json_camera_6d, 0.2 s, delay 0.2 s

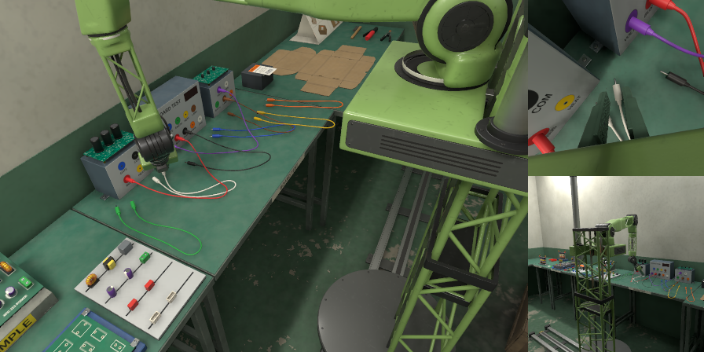R -353 -29 1222, -18 26 95, 92 -29 26, 22. Base. Camera 790, -5 -75 -65
{"arm": {"position": [-0.353, -0.029, 1.222], "rotation": [-0.343, -0.920, 0.190, 0.921, -0.290, 0.259], "gripper": 0.022}, "base": [0.000, 0.000, 0.000]}

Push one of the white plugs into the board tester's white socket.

{"arm": {"position": [-0.354, -0.015, 1.243], "rotation": [-0.337, -0.922, 0.192, 0.925, -0.285, 0.253], "gripper": 0.017}, "base": [0.000, 0.000, 0.000]}
